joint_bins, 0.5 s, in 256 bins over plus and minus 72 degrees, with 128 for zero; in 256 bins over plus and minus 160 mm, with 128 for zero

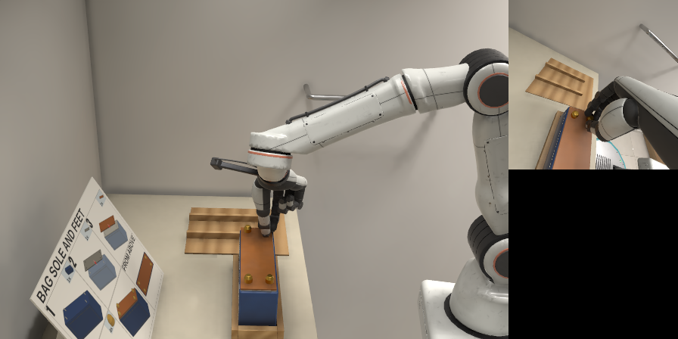R joints -5 10 108 -64 86 91, 556 -93 140, 2 -1 -100, -9 -100 0, 5, tips 19 53 176, 34 79 178, 8 79 177, -14 57 88, -30 57 79. Torso joints 435. Base. Camera 431 1058 862, 12 -89 -45, -99 -16 4

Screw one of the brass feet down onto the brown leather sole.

137 155 90 130 188 153 0 128 129 128 128 128 128 128 127 128 127 129 124 127 129 125 128 128 128 128
